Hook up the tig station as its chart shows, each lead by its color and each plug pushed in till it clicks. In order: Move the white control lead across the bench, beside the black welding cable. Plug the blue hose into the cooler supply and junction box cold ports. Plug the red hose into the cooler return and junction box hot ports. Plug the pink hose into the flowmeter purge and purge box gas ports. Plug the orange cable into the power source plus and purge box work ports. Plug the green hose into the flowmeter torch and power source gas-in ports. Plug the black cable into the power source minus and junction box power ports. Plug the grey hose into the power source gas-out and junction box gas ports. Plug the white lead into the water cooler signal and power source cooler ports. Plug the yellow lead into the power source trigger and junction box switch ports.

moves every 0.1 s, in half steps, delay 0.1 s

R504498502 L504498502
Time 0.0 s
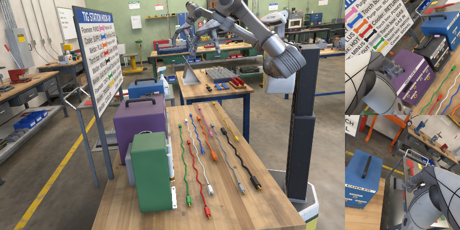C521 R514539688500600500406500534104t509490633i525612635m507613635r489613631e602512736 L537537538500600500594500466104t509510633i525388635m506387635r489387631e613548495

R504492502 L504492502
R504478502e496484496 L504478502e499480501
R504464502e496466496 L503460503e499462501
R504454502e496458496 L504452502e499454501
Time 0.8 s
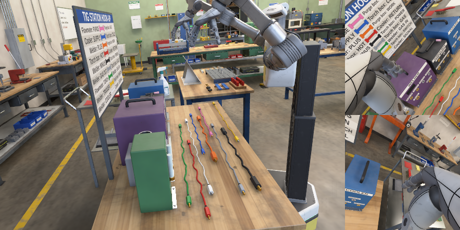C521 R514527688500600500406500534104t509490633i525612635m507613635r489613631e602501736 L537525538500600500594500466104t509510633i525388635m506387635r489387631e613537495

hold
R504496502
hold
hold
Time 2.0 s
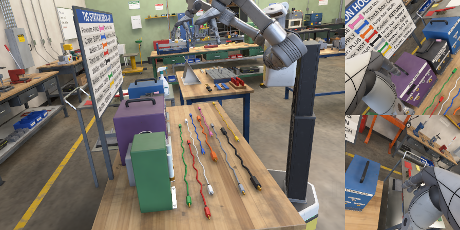C521 R514527688500600500406500534104t509490633i525612635m507613635r489613631e602501736 L537525538500600500594500466073t509510633i517389635m506453585r489457574e613536495

Lr500500498
Ri499500500m500496500
Ri497500500m499475496r499483501
Ri494500500m499446477r499454491
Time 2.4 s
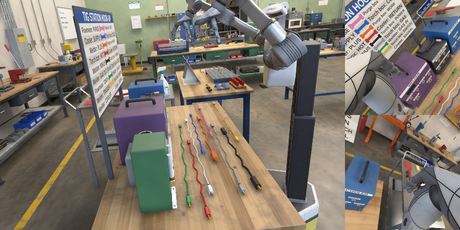C521 R514527688500600500406500534101t509490633i524612635m506603635r488608632e602501736 L537525538500600500594500466073t509510633i517389635m506453581r489457571e613536495

Ri493500499m500445459r500435460
Rm501468456r501454444
Rm501489474r502482455
Rm501497490
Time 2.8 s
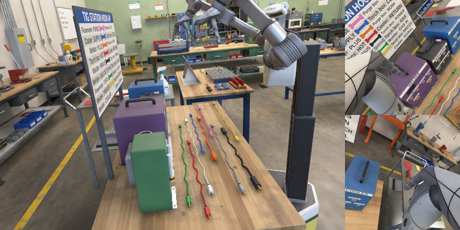C521 R514527688500600500406500534074t509490633i517612634m506548586r489543577e602501736 L537525538500600500594500466073t509510633i517389635m506453581r489457571e613536495

Rm500499494r500500494
hold
hold
R504500499497500500500
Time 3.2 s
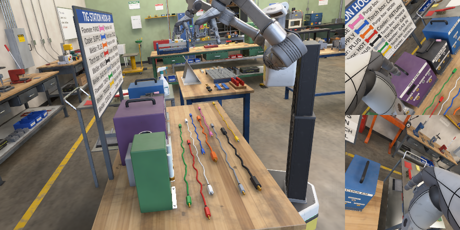C521 R514527688500600500406500534074t509490633i517612634m506547581r489543571e602501736 L537525538500600500594500466073t509510633i517389635m506453581r489457571e613536495

R503504492491498503500
R501510483483496502500
R502516473473496503500e494522517
R504520463463494502500e496528525
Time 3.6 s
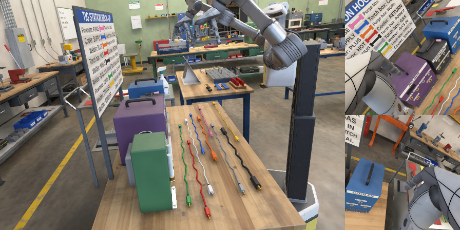C521 R514529685499600491405502532074t509490633i517612634m506547581r489543571e601502737 L537525538500600500594500466073t509510633i517389635m506453581r489457571e613536495

R509518454452494501500e496536534
R513512447441496501500e493546539
R517500443431498499500e497556547
R525488441421500495500e503562552
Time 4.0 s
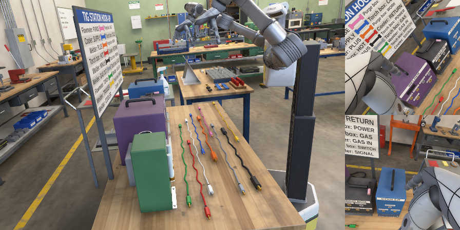C521 R516532670499586449404514525074t509490633i517612634m506547581r489543571e601512747 L537525538500600500594500466073t509510633i517389635m506453581r489457571e613536495

R530470450410504491500e508568558
R535450464401508486500e515574563
R534432487393512480500e519582564
R531416515385516471500e525588564
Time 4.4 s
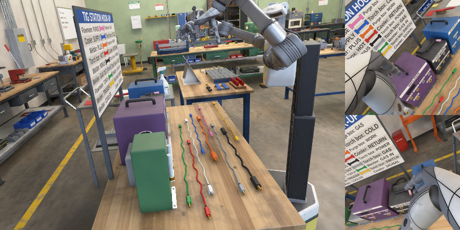C521 R522520660500533406408537513074t509490633i517612634m506547581r489543571e605526760 L537525538500600500594500466073t509510633i517389635m506453581r489457571e613536495

R525408550380518462500e533592565
R516410590377522456500e539596562
R506424626374524451500e549598561
R496448660372526445500e558592556
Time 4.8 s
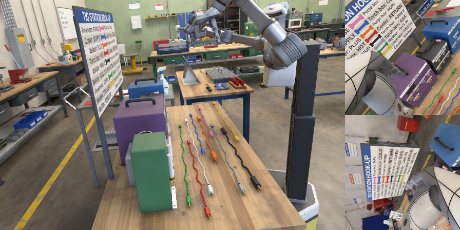C521 R524498677480450415424562481074t509490633i517612634m506547581r489543571e615543774 L537525538500600500594500466073t509510633i517389635m506453581r489457571e613536495

R488484686369530439500
R488526703370532435500
R493572709372534434500e578584542
R506618703376540432500e584580537
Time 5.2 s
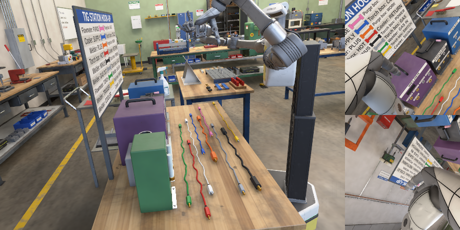C521 R520501723435424493444554438074t509490633i517612634m506547581r489543571e633559786 L537525538500600500594500466073t509510633i517389635m506453581r489457571e613536495

R524660683385544430500e587568531
R549688660392548429500e587552525
R575706635398554429500e584544520
R589696606396556436500e573534514
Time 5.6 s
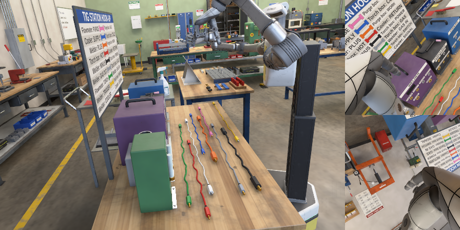C521 R528543760420487559440525424074t509490633i517612634m506547581r489543571e653570791 L537525538500600500594500466073t509510633i517389635m506453581r489457571e613536495

R578658577393556453500
R559618554393556468500
R550596538400556476500
R549584526410556480500e510528496
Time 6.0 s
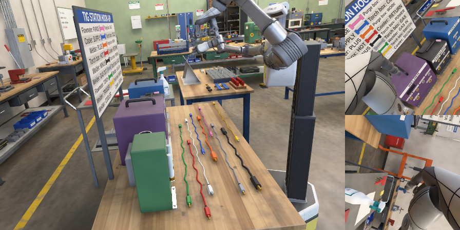C521 R543574774452558566416491446074t509490633i517612634m506547581r489543571e661578792 L537525538500600500594500466073t509510633i517389635m506453581r489457571e613536495

R552572517420554482500
R552562512427552484500
R549556506435550484500
R544550503444546484500
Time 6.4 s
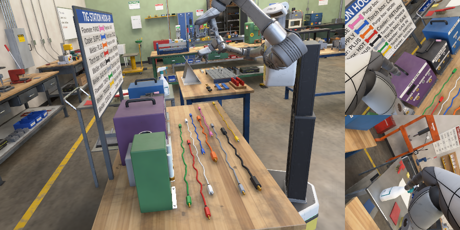C521 R554589775478589540403482485074t509490633i517612634m506547581r489543571e663582791 L537525538500600500594500466073t509510633i517389635m506453581r489457571e613536495

R540540501454542486500
R535532500462536486500
R531526498468530489500
R526520498475526491500
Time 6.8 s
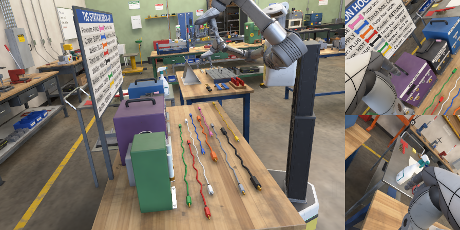C521 R563599774496599510402494521074t509490633i517612634m506547581r489543571e667587790 L537525538500600500594500466073t509510633i517389635m506453581r489457571e613536495

R521514499482520492500
R514508500490512495500
R507502499494506497500
hold
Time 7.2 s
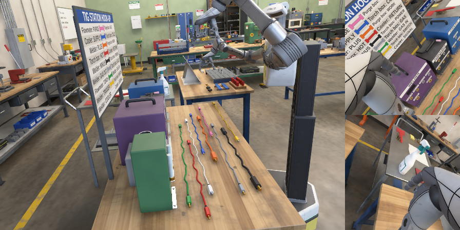C521 R566601773500600500405500531074t509490633i517612634m506547581r489543571e667588790 L537525538500600500594500466073t509510633i517389635m506453581r489457571e613536495

R503498500
hold
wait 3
R504498502
hold
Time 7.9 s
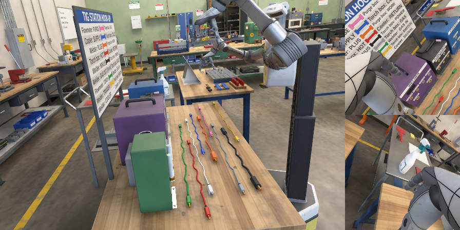C521 R566601773500600500405500532074t509490633i517612634m506547581r489543571e667588790 L537525538500600500594500466073t509510633i517389635m506453581r489457571e613536495

hold
R503498500
hold
L501500499
L499508499500498500500
L494518497499494499500
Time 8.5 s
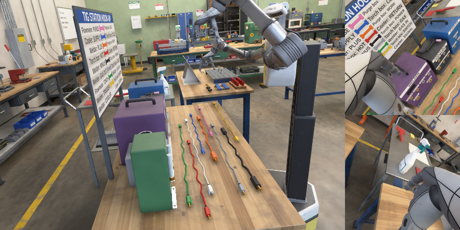C521 R566601773500600500405500532074t509490633i517612634m506547581r489543571e667588790 L537526538500600500594500466073t509510633i517389635m506453581r489457571e613536495

L487530495499490499500e496512498
L482542495499488499500e492524497
L477552496499486499500e492526497
L473564498497486497500e493530496
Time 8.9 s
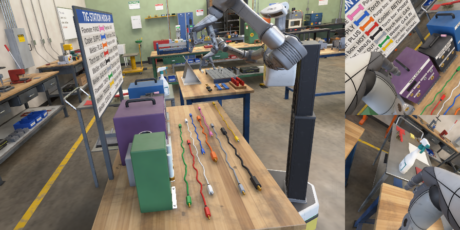C521 R566601773500600500405500532074t509490633i517612634m506547581r489543571e667588790 L532535537502600499597498475073t509510633i517389635m506453581r489457571e612541494

L473574503496486498500e489534497
L471580510497486500500e484542498
L470586520497488500500e480548499
R503498500 L469592529497492500500e477546502
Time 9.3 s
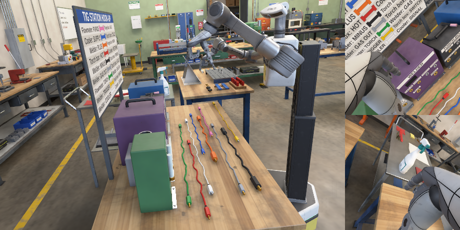C521 R566601773500600500405500532074t509490633i517612634m506547581r489543571e667588790 L526550538504600497599496484073t509510633i517389635m506453581r489457571e610547494

L472596543499494499500e472548505
L474596554e470548506
L479592566500500503500e466548510
L486588576501504504500e463548516
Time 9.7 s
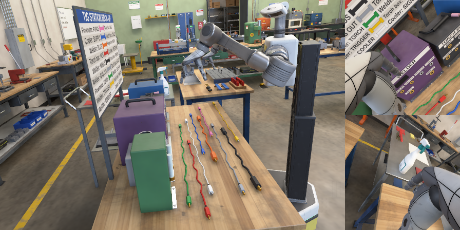C521 R566601773500600500405500532074t509490633i517612634m506547581r489543571e667588790 L519574550505600496599494488073t509510633i517389635m506453580r489457571e603559496

L492580585501506504500e463544516
L496572589503508503500e460540519
L504564589504510504500e461540520
L510556587504512504500e464536520
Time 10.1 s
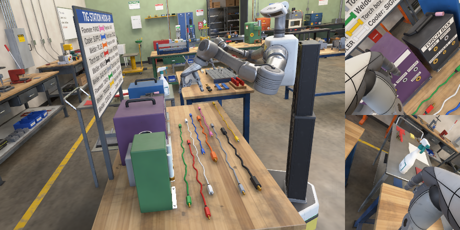C521 R566601773500600500405500532074t509490633i517612634m506547581r489543571e668587790 L517588566504600496598496483073t509510633i517389635m506453581r489457571e596565499

L512546580506512503500e465532522
L513536573506512503500e468524519
L515530560506510503500e475520515
L516520546504508502500e481514512
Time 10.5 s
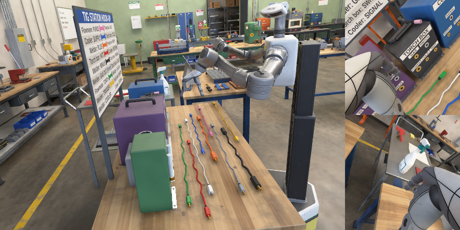C521 R566601773500600500405500532074t509490633i517612634m506547581r489543571e668588790 L519599583501600498597498475073t509510633i517389635m506453581r489457571e589571503

L512510530504506502500e488508508
L508506517
hold
hold
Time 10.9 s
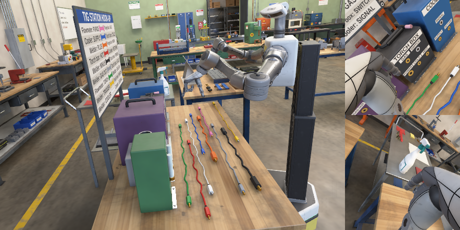C521 R566601773500600500405500532074t509490633i517612634m506547581r489543571e668588790 L521601589500600500596500472073t509510633i517389635m506453581r489457571e586573505

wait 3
L504498499
L506498497
hold
hold
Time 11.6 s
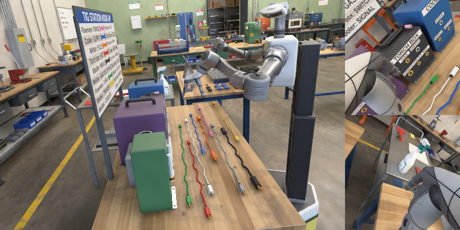C521 R566601773500600500405500532074t509490633i517612634m506547581r489543571e667588790 L521601589500600500596500472073t509510633i517389635m506453581r489457571e586573505

hold
hold
B498504503
B494512510
B488522520
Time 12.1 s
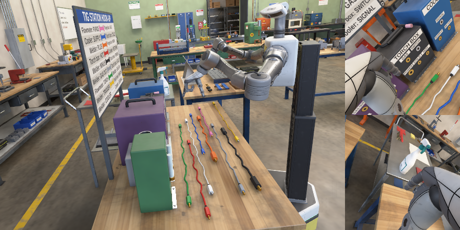C521 R565602771500600499405501530074t509490633i517612634m506547581r489543571e666588787 L522601586500600500596500473073t509510633i517389635m506453581r489457571e588573501

B483533529
L503500486 B478542536
B474549542
B471553546
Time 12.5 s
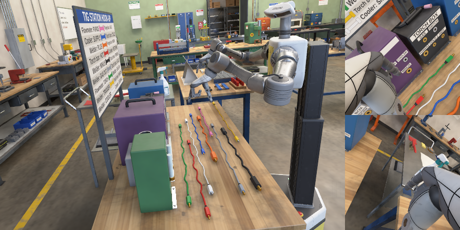C521 R556601743500600500402500522074t509490633i517612634m506547581r489543571e657588773 L530601556500600500598500481073t509510633i517389635m506453581r489457571e601573482

B469556549
B469556550
B470555549
B472551545
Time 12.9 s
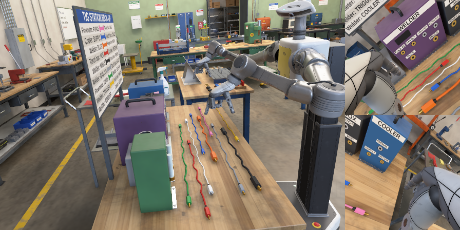C521 R547601697500600500400500507074t509490633i517612634m506547581r489543571e642588743 L548601508500600500600500496073t509510633i517389635m506453581r489457571e628573446

B476545540
B480538533
B485529525
B491518516
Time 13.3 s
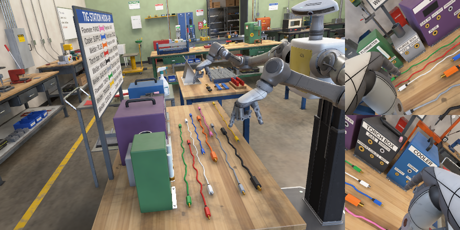C521 R544601659500600501400500495074t509490633i517612634m506547581r489543571e632588712 L568601471500600501600500508073t509510633i517389635m506453580r489457571e659573417

B496508507
hold
hold
hold
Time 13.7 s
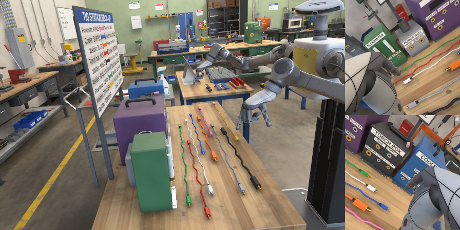C521 R543601656501600500400501494074t509490633i517612634m506547581r489543571e632588709 L570601469500600500600500509073t509510633i517389635m506453580r489457571e662573414

hold
hold
hold
hold
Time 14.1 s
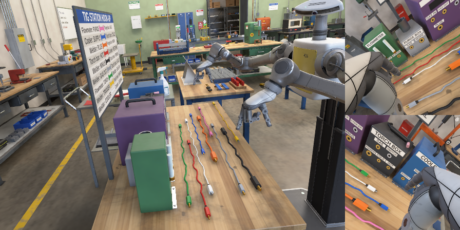C521 R544601656500600500400500494074t509490633i517612634m506547581r489543571e632588709 L571601468500600500600500509073t509510633i517389635m506453581r489457571e662573414

hold
hold
R495502494t501505501i500491502 L492502494t501495501i500504501
R483506488t502509501i500488502 L475508485t501491501i499507501
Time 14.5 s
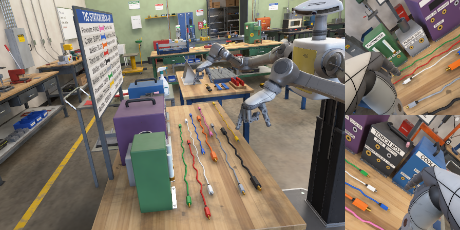C521 R543601656500600500400500494071t509491633i517610635m506547581r489543571e631588709 L570601468500600500600500509070t509509633i517391635m506453581r489457571e661573414

R465514480t502511501i500487501 L453514473t502489500i500509500
R451520474t502510500i500489498 L435520465t502490500i500505499
R444522470t502509498i500490494 L425524461t502491498i500504498
R442524470t502509495i500490492 L422524458t502490495i500505498
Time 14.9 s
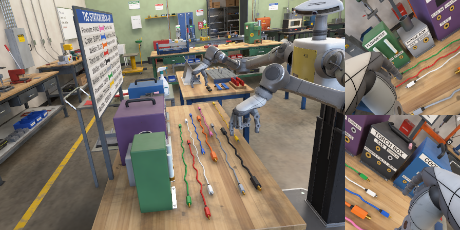C521 R533605650501600500400501494047t511506634i517592633m506547581r489543571e622591702 L556606461501600501600499509051t511495634i516402636m506453580r489457571e654578417

R442524470500498503500t502509492i500491490 L421522456t503490492i500507496
R443524468t502509491i500491494 L422522458t503491491i500509493
R443524468t502509493i500491497 L421522459t502491493i500509490
R443526471t502510496i500496499 L421524459497498503500t502490496i500509492
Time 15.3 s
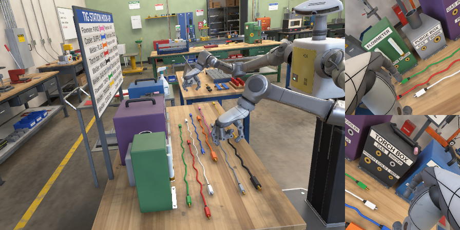C521 R520611644501600500400501493029t514518624i517579624m506547581r489543571e612594693 L538611452501600501600498509031t514481623i517414627m506453580r489457571e643583421

R448532474t501508499i500496500 L429532462t501493499i500509496
R458542479t501505500i501496500 L443542468
R475560485t500501501i500499500 L464558482t500498500i500504500
R488576493t499502499i501492497m500500498r500501499 L483574491t500498500i500504500
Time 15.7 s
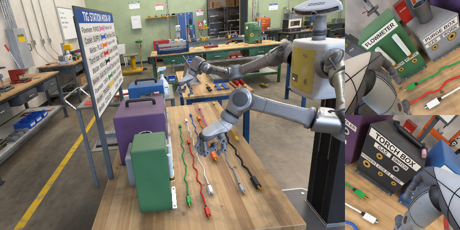C521 R510621639501600500400501493019t515525623i517575623m506547580r489543571e607598686 L525621445501600500600499510020t516475622i517423624m506453580r489457571e635588426

R497584500t500500499i500499500m500500499r500501500 L497582497t499504501i501505499m500500499
R504582502t500505499i500497500 L503582500t500490497i503516494m500500497r500499498
R504564502t500502500i499502501m500500501 L501564501t500499500i500501500m501500500r500499500
R501542501 L501542501t500499500i499495502m500500501r500500501
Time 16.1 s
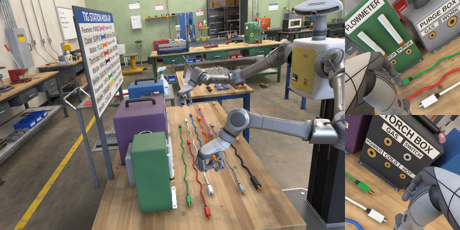C521 R509638638500600500400500493015t516528622i518572623m507547579r489544571e610606683 L524638445501600500600499510010t516470621i519434621m507453578r489456570e636596429

R503520503 L503520500
hold
hold
L503496503
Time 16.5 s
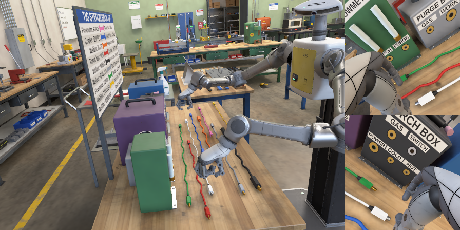C521 R509640638500600500400500493016t516528622i517573623m507547580r489544571e611608683 L524640445500600500600500510016t516472622i518426624m507453580r489457571e636598430

hold
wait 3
L503496503
hold
L501498501
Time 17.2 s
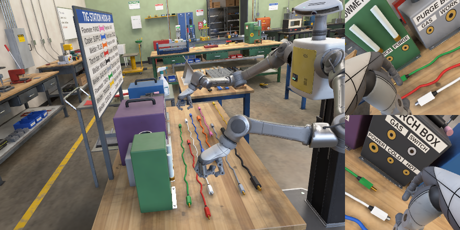C521 R509640638500600500400500493016t516528622i517573623m507547580r489544571e611608683 L524640445500600500600500510016t516472622i518426624m507453580r489457571e636598430

hold
R502508496t500501500i500499500 L503506506t500499500i500501500
R503522489500498500500t500505499i501495499m500500499r500500498 L502520514t501494499i501506498m500500499r500500498
R504544477t500501500i500499500m500501500r500499500 L502542526501502501500t500498500i500502500m500500501r499500500
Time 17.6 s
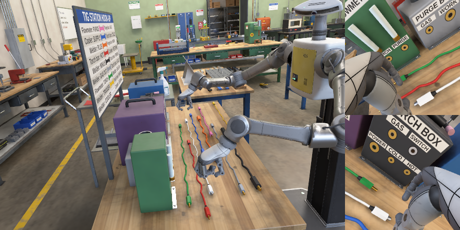C521 R509643637500600500400500493013t516530622i518572623m507547580r489544571e611609682 L524643446500600500600500510014t516471622i518428623m507453580r489457571e636599431

R504564469i500501501m500500501 L503564535t500501500i500499500m500500501r500500501
R504570469t500498501m500500501 L503570533r500500501
R504560477 L503562524
R503544489t500503500i500496500 L504544513t501496500i500503500
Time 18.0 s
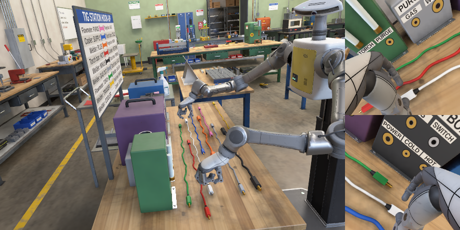C521 R509657631500600500400500492014t516529622i518573624m507547580r489543571e612616676 L524657452500600500600500509015t516471622i518427623m507453580r489457571e637607435

R506532497t501505500i500494500 L503530506i500504500
R504520502t501505500 L501518501t501496500i500504500
R501508501t501505500i501494500 L499508501t501496500i501504500
R501508501t500502500 L499504501500502500500t501496501i501504501
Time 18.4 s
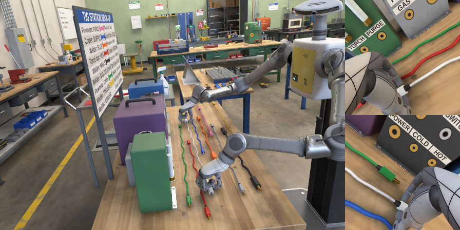C521 R510661630500600500400500492007t517534622i518567624m507547580r489543571e613618675 L524661453500600500600500509008t517466622i518431623m507453580r489457571e637610437

Rt500503499i500497499 Lt500496500i500504501
R504508502t501511496i502491496m500500497r500501498 L500504503t500497499i500502499
Rt502518493i503485492r501500497 Lt501490496i501509496m500500497r500500497
Rt502519493i503483492m500500496r500500497 L501504501t502483493i503515492
